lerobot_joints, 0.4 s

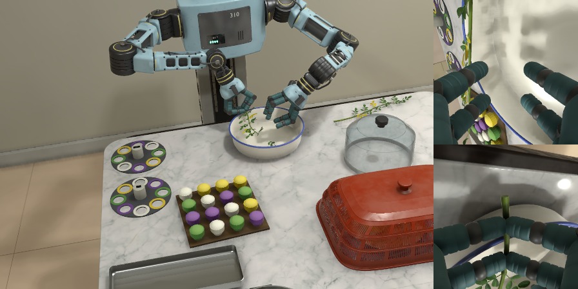R joints 90 38 -98 126 73 -61 -7, 386 1 815, 20 37 -91, -19 92 33, 0, tips 19 -6 109, 19 6 109, -19 6 108, -19 -6 109. L joints 54 42 -52 93 102 -71 -58, 508 70 852, 0 -75 -66, 9 66 -75, 32, tips 19 24 131, 19 -24 131, -19 -24 131, -19 24 131. Torso joints 569. Base. Camera 1951 -304 1786, -82 10 -57, 18 98 -9
{"right_j1.pos": 90.3, "right_j2.pos": 37.7, "right_j3.pos": -98.5, "right_j4.pos": 125.9, "right_j5.pos": 72.9, "right_j6.pos": -61.4, "right_j7.pos": -6.7, "right_grip.pos": 0, "right_thumb_x.pos": 18.6, "right_thumb_y.pos": -6.0, "right_thumb_z.pos": 108.8, "right_index_x.pos": 18.6, "right_index_y.pos": 6.3, "right_index_z.pos": 108.8, "right_middle_x.pos": -18.6, "right_middle_y.pos": 6.1, "right_middle_z.pos": 108.5, "right_ring_x.pos": -18.6, "right_ring_y.pos": -6.0, "right_ring_z.pos": 108.6, "left_j1.pos": 54.3, "left_j2.pos": 42.1, "left_j3.pos": -51.6, "left_j4.pos": 92.9, "left_j5.pos": 102.1, "left_j6.pos": -71.4, "left_j7.pos": -58.2, "left_grip.pos": 29, "left_thumb_x.pos": 18.6, "left_thumb_y.pos": 24.3, "left_thumb_z.pos": 131.1, "left_index_x.pos": 18.6, "left_index_y.pos": -24.2, "left_index_z.pos": 131.0, "left_middle_x.pos": -18.6, "left_middle_y.pos": -23.6, "left_middle_z.pos": 130.9, "left_ring_x.pos": -18.6, "left_ring_y.pos": 23.9, "left_ring_z.pos": 131.2, "t1.pos": 569.2, "forward.pos": 0.0, "left.pos": 0.0, "turn_left.pos": 0.0}

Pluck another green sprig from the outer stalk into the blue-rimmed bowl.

{"right_j1.pos": 90.1, "right_j2.pos": 37.6, "right_j3.pos": -98.6, "right_j4.pos": 125.6, "right_j5.pos": 72.8, "right_j6.pos": -61.3, "right_j7.pos": -6.7, "right_grip.pos": 0, "right_thumb_x.pos": 18.6, "right_thumb_y.pos": 1.0, "right_thumb_z.pos": 102.9, "right_index_x.pos": 18.6, "right_index_y.pos": -5.6, "right_index_z.pos": 97.9, "right_middle_x.pos": -18.6, "right_middle_y.pos": -3.8, "right_middle_z.pos": 100.7, "right_ring_x.pos": -18.6, "right_ring_y.pos": 3.8, "right_ring_z.pos": 100.7, "left_j1.pos": 53.8, "left_j2.pos": 36.1, "left_j3.pos": -50.5, "left_j4.pos": 91.7, "left_j5.pos": 103.6, "left_j6.pos": -68.4, "left_j7.pos": -65.5, "left_grip.pos": 29, "left_thumb_x.pos": 18.6, "left_thumb_y.pos": 24.0, "left_thumb_z.pos": 131.1, "left_index_x.pos": 18.6, "left_index_y.pos": -24.5, "left_index_z.pos": 131.0, "left_middle_x.pos": -18.6, "left_middle_y.pos": -23.6, "left_middle_z.pos": 131.5, "left_ring_x.pos": -18.6, "left_ring_y.pos": 24.1, "left_ring_z.pos": 131.2, "t1.pos": 568.8, "forward.pos": 0.0, "left.pos": 0.0, "turn_left.pos": 0.0}
